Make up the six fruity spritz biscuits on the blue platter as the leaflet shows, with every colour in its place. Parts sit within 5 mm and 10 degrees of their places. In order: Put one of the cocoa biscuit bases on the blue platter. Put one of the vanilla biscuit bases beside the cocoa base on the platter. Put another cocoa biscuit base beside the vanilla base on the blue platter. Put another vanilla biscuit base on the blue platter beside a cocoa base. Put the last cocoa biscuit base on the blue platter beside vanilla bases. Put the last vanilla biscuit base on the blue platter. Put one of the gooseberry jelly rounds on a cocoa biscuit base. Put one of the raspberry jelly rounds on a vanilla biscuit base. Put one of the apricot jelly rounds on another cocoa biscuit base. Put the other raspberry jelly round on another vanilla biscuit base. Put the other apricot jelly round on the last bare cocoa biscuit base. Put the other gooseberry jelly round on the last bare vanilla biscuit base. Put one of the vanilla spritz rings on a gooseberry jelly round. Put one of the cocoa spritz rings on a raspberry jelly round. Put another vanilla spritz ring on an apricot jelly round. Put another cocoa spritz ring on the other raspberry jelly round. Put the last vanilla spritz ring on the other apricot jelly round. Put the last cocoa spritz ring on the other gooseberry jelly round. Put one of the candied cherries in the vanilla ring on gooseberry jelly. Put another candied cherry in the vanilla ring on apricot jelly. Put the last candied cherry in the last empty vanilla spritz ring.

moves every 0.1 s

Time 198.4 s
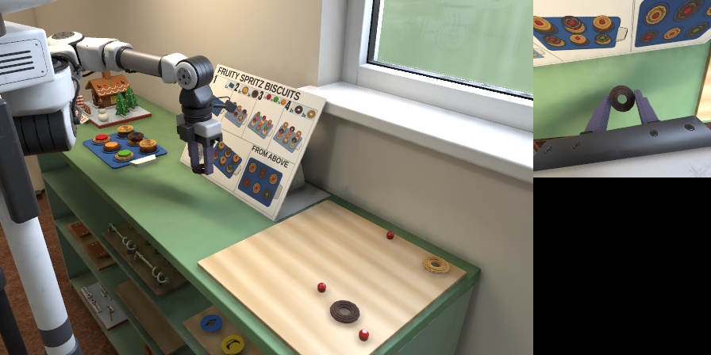C528 R457622488501600500572499431042e374562525

R459501540501492500500e440505479
R459501540501492500500e445506476
R459501539500492501500
R459501540500492501500
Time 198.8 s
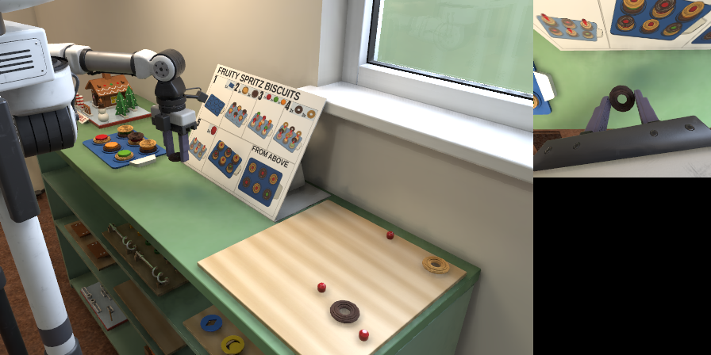C528 R439622506501600500580499440042e349564515

R459501540500492501500
R458501540500492501500
R459501540501492500500
R459500540501491500500
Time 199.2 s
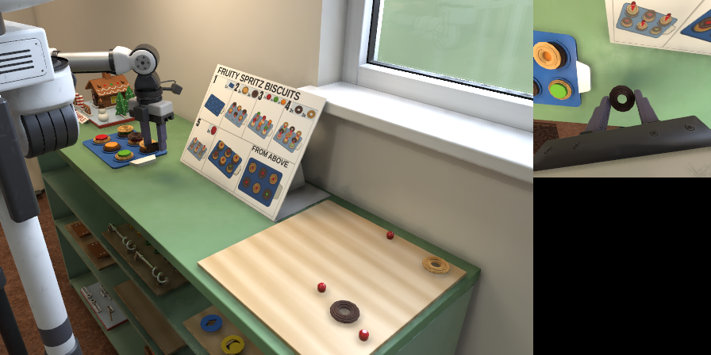C528 R422622523501600500586499450042e334566504

R459500539500491501500
R459500539500492501500
R459500540501492500500
R459499540501492500500
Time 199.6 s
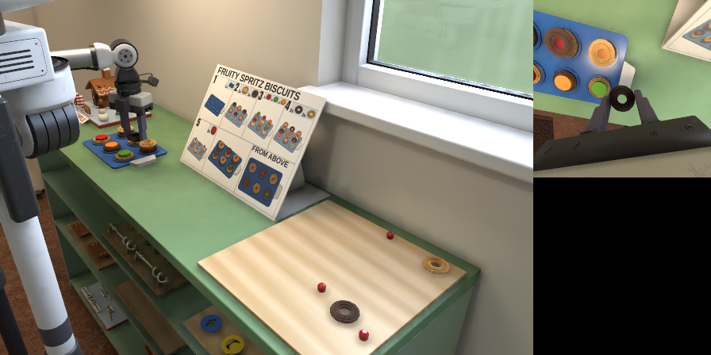C528 R404622541501600500592499461042e326567496

R459499540500491501500
R459499539500491501500
R459500539501491500500
R459500540501491500500
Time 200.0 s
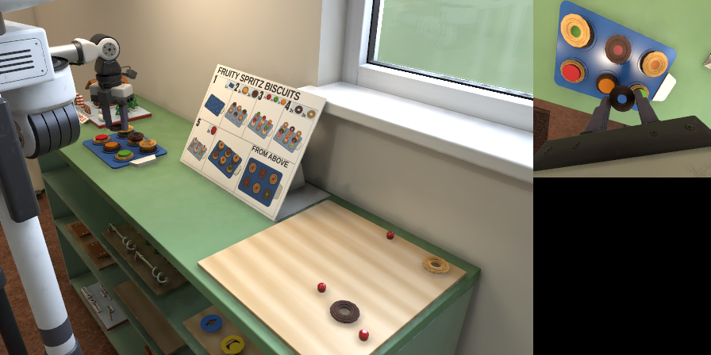C528 R387622558501600500596499474042e324567493

R461502539500492501500
R463506537500493501500e505506507
R470508530501495500500
R480508520501497500500
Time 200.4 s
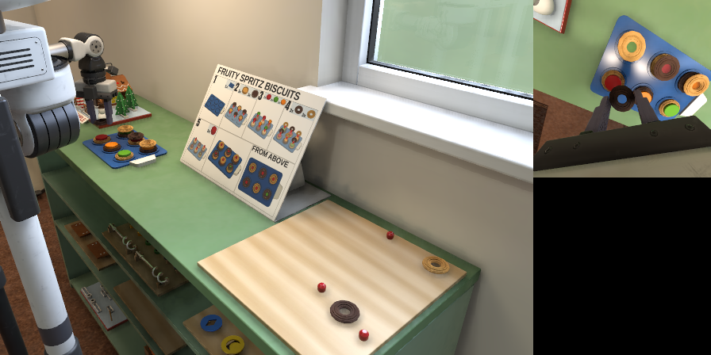C528 R371624573501600500599499484042e326569496

R490506511
R497503505
hold
R500500500
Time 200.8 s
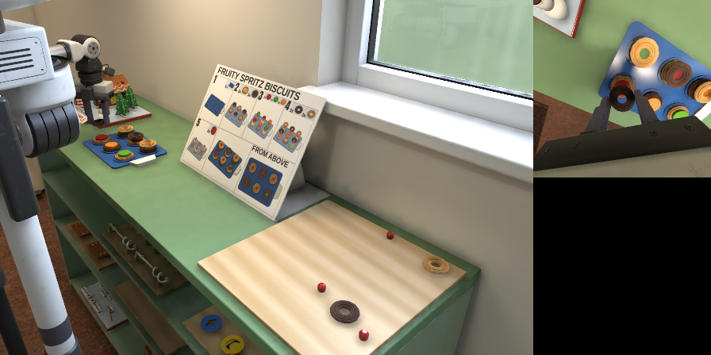C528 R368626576500600500599500485042e327570497

hold
R500505500
R500515499500500501500
R500521498
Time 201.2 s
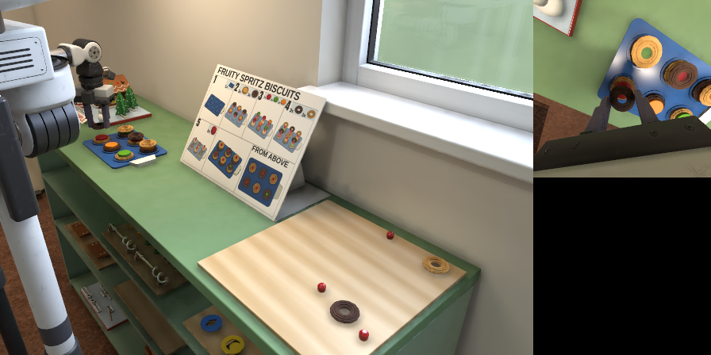C528 R368630576500600500599500485042e327571497

R501519499
R500514500
R500509500
R500505500
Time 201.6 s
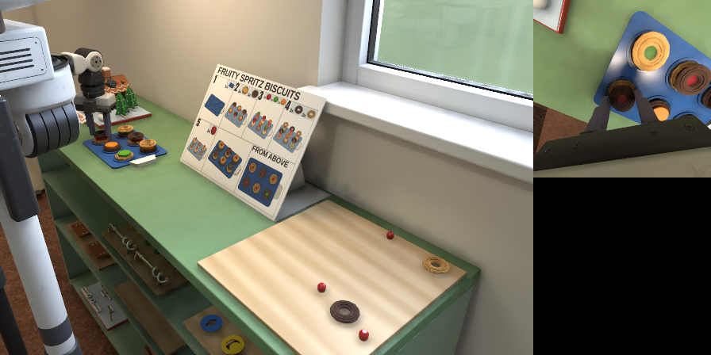C528 R368635576500600500599501485042e326574496

hold
hold
hold
R500500500500500500518
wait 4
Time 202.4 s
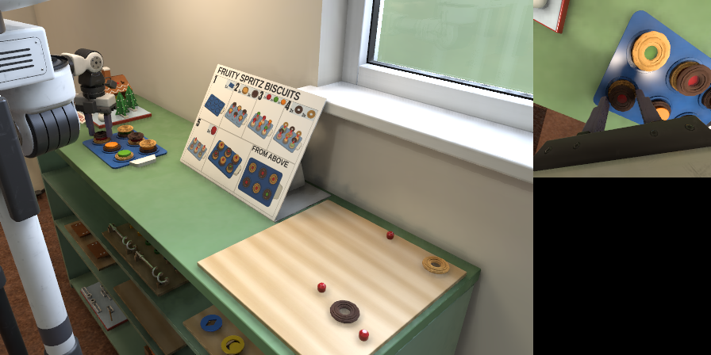C528 R368636576500600500599500485055e326574496

hold
R500494499
R500485498
R504478492500501499500
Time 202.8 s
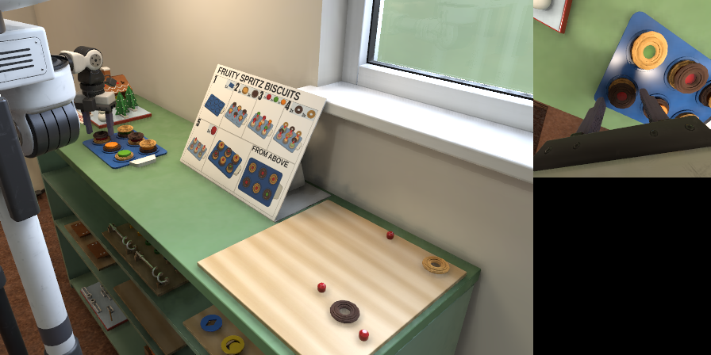C528 R368633576500600500599501485060e326573496

R511474481500502499500
R520477471500504500500
R530484464501505500500
R537491461501506500500
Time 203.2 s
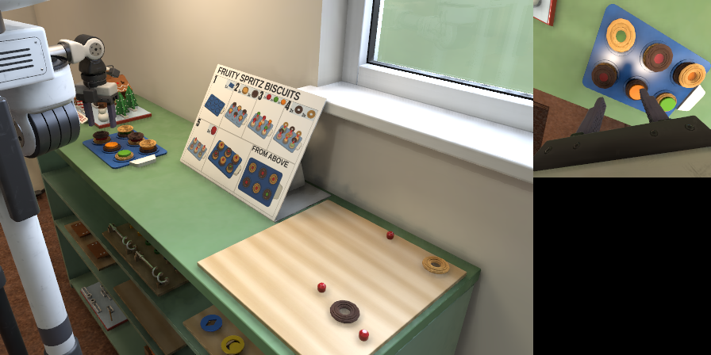C528 R376624564500600501598500479060e323568491

R540494460501506499500
R542497461500507499500e500502500
R542498461500507499500
R543498462501507499500
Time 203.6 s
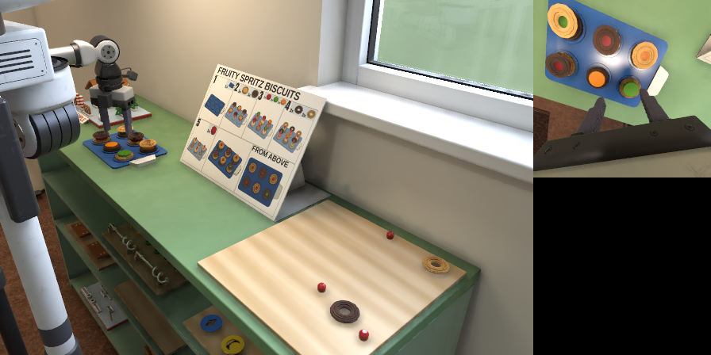C528 R394622547501600503595500470060e322567491

R543498462501506499500
R543499462501506499500
R543499463501507499500
R543499463501507499500
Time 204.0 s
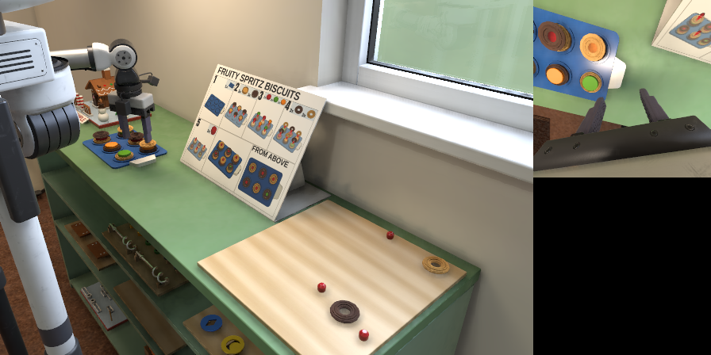C528 R412621531502600505592500461060e326566496

R543499463501506499500
R544499463501506499500
R544499463501507499500
R544499463501507498500
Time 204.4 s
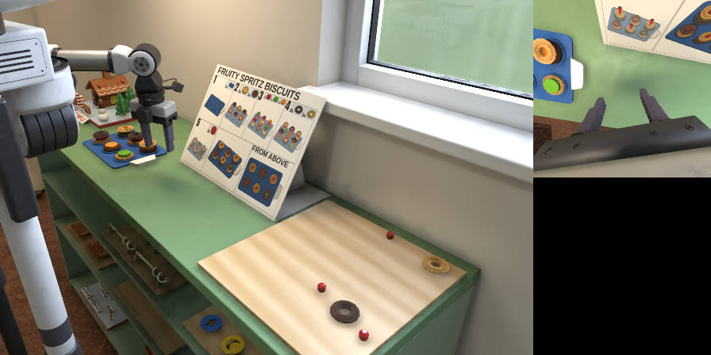C528 R430620514503600507588501452060e338563507

R544499464501507498500
R543499464502507499500
R544499463502506499500
R544499463501506498500e559497525
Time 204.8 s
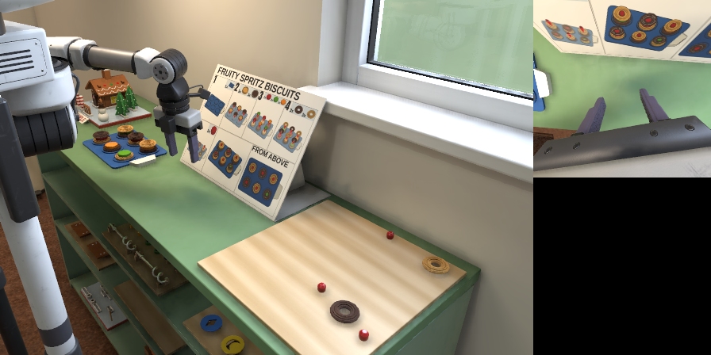C528 R449620498505599510583501444060e360559520

R544499464501507498500
R544499465502507498500
R545499465502507497500
R545499464502507497500
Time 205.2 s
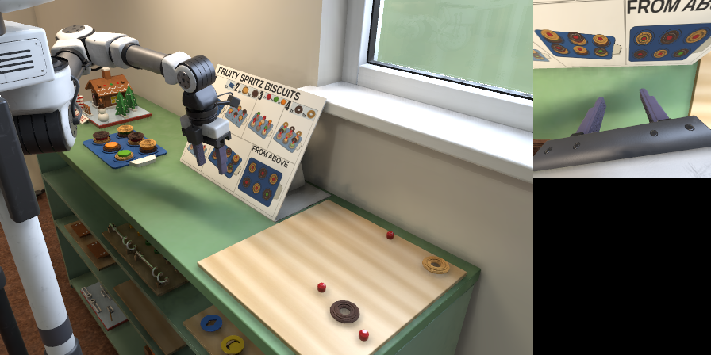C528 R468620483509599512577500436060e388557527

R545498465502506498500
R545499465502506498500
R546500466502507497500
R546499466502507497500
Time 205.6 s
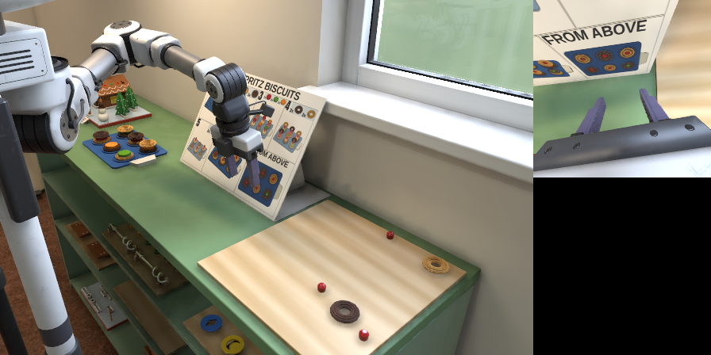C528 R487619467513598514570501429060e417554524

R547499467502507497500
R547500467502507497500e553502479
R547500468502507497500e550504476
R547501469502507497500e546502474
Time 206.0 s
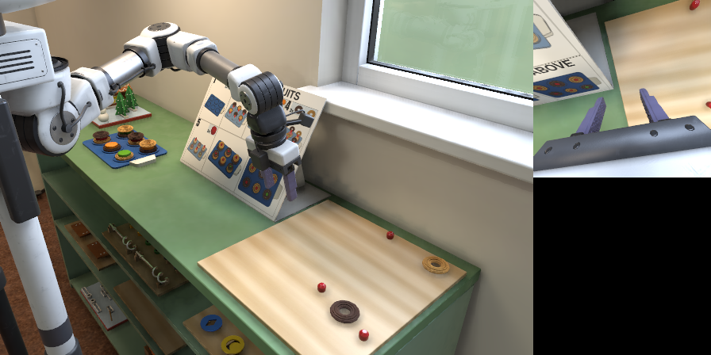C528 R507619453518597515563501422060e440554514

R548501469502507496500e543503472
R549501470502507496500e540503470
R550502471502507496500e538505468
R550502472503507495500e535506467
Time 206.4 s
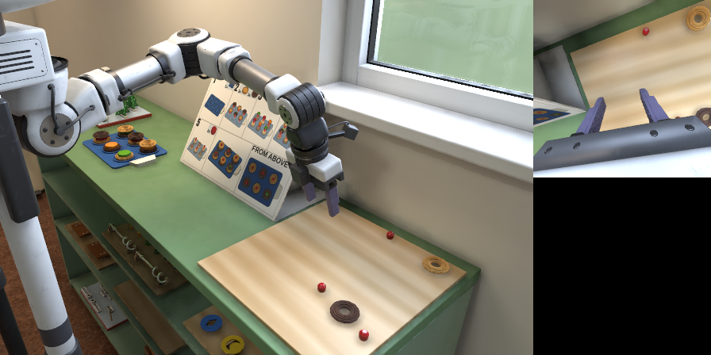C528 R528620439524596516555500416060e458556500

R550504473503507495500
R551504474502507495500
R552505475502508495500
R552507476502508495500
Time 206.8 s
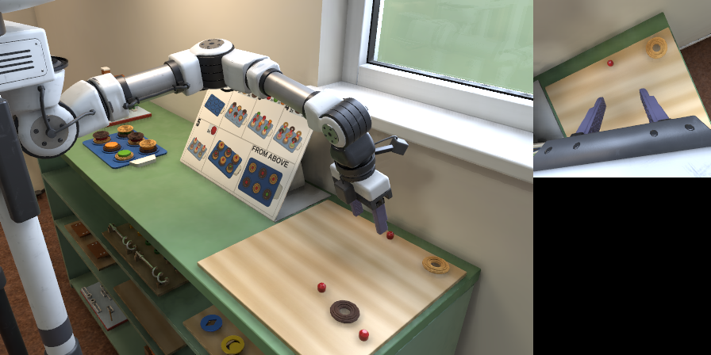C528 R550622427532593517545500411060e471559485

R553508478502507495500
R552510482502506495500
R550512487502505496500
R542512494501504496500
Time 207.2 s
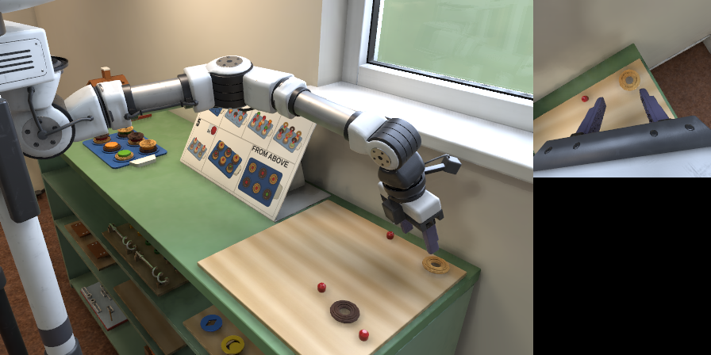C528 R572626419538591516537501407060e481564467

R529510499
R517507502500501499500
hold
hold
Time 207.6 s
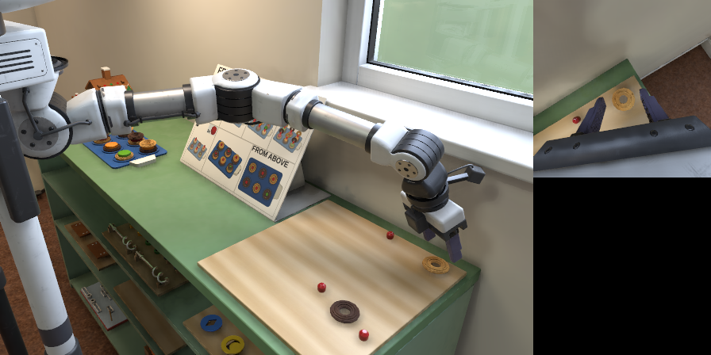C528 R580629418540590515535500406060e483568460

R500500502500500499500
hold
hold
hold
